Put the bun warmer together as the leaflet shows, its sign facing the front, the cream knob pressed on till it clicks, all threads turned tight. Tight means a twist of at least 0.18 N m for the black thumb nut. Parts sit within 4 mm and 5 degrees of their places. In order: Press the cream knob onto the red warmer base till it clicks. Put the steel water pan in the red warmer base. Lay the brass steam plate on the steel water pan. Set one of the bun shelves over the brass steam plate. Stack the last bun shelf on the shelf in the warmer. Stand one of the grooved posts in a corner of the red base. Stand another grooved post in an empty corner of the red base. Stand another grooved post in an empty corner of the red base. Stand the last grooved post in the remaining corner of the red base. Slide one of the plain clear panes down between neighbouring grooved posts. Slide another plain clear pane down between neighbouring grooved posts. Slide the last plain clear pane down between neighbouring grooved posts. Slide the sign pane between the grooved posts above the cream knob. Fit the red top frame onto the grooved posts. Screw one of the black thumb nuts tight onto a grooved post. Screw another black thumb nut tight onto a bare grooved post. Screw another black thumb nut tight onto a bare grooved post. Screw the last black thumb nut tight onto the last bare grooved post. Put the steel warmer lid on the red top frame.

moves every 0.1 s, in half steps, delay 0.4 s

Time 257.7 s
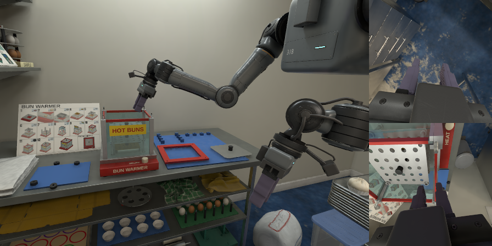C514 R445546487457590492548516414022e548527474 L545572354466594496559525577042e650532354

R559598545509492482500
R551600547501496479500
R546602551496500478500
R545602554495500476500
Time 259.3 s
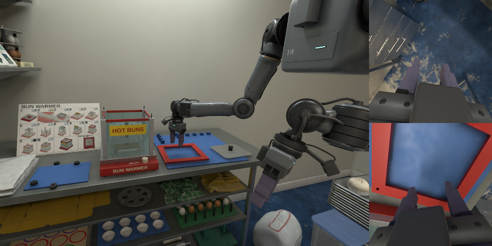C514 R491602522500600500574500433056e570537485 L545572353466594496559525577042e650532354

B527510470
B538513458
B547516448
B554517440
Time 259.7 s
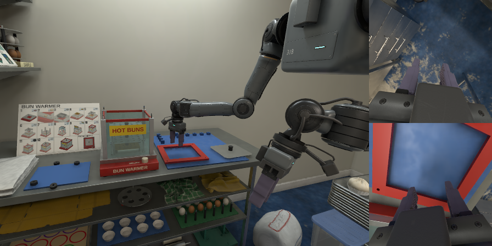C514 R491602523500600500573500432056e569537485 L544572354466594496560525576042e649532353

B558518436
B560519433
B560519433
B558518435
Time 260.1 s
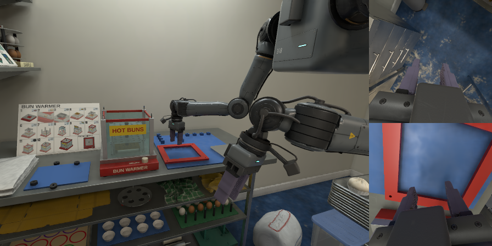C514 R490602530500600500565500424056e563537483 L522572356466594500569525568042e626532342

R501500502 B553517440
B547515447
B539513457
B529510467
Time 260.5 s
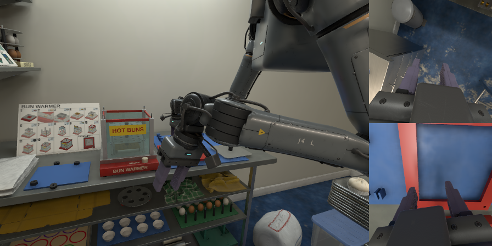C514 R489602543500600500548500412056e552537482 L485572365467594507581525553042e585532331

B517506480
B506502492
hold
hold
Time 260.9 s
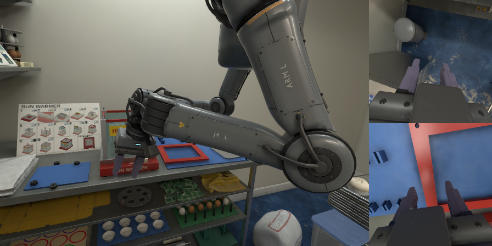C514 R491601553500600500533500405056e543537483 L457572379468594513589525539042e550532329

hold
hold
hold
R496522497
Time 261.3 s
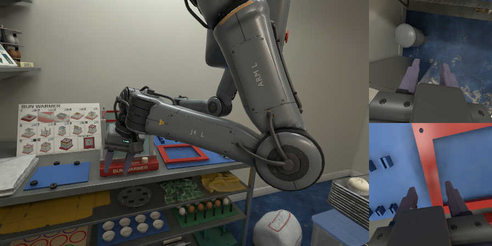C514 R492602555500600500529500404056e541537483 L452572383469594514590525536042e543532329

R493546494
R491560491500498500500
R492560493
R496550495
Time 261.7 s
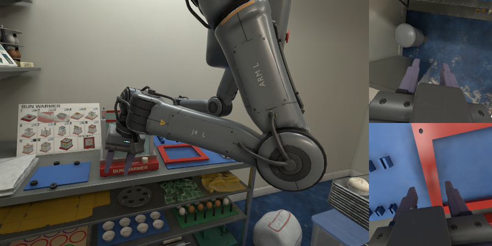C514 R492602555500600500529500404056e541537483 L452572382469594514590525536042e543532329

R497536499500500500460
R500520500500500500460
R500508500500500500460
hold
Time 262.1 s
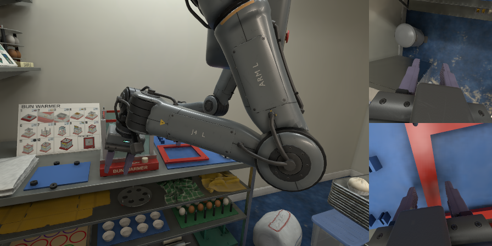C514 R490614554500600500530500405056e536536482 L452572382469594514590525536042e543532329

hold
R500500500500500500460
R500500500500500500467
hold
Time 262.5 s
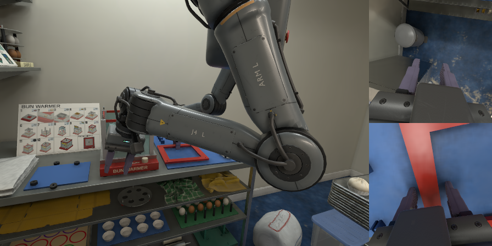C514 R490619554500600500530499405056e533535482 L452572382469594514590525536042e543532329

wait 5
R501500502
hold
hold
R497466504
R493430508503500501500
R479402516504498505500
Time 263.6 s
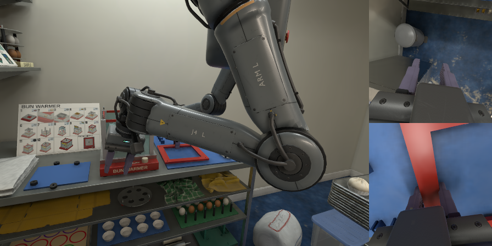C514 R490619554500600500530500405032e533535482 L452572382469594514590525536042e543532329

R469386523505498506500
R463380529505500506500
R462382531507500506500
R463382529508498507500
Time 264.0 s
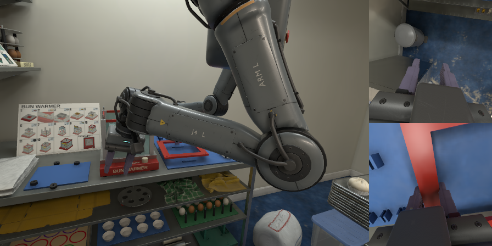C514 R489609555499600502530502405032e536536482 L452572382469594514590525536042e543532329

R462382527506498508500
R459382526506500508500
R459382526507500510500
R454384524507498510500
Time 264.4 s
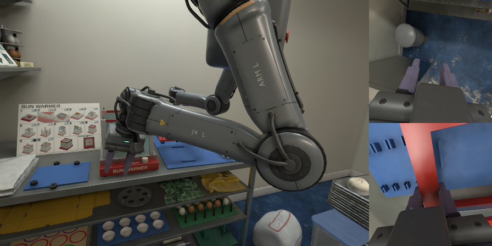C514 R481583561494599508530510405032e539535488 L452572382469594514590525536042e543532329

R446392521509498509500
R424418516509498515500
R401448506508498518500
R388468482505496515500
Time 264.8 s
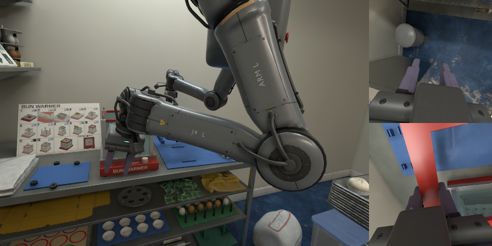C514 R472557566486598514530518406032e538531499 L452572382469594514590525536042e543532329

R386476463500496509500
R391486443492496502500
R400492423489496494500
R413498408483496483500
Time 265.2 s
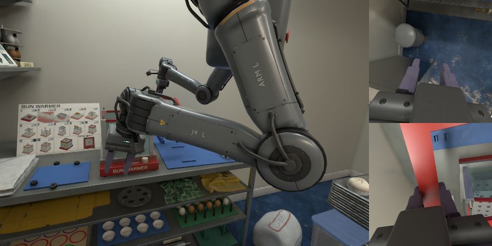C514 R454541569475594522528528408032e527525503 L452572382469594514590525536042e543532329

R424506403480496476500
R432522406478496473500
R442540410480496472500
R462544432485498478500
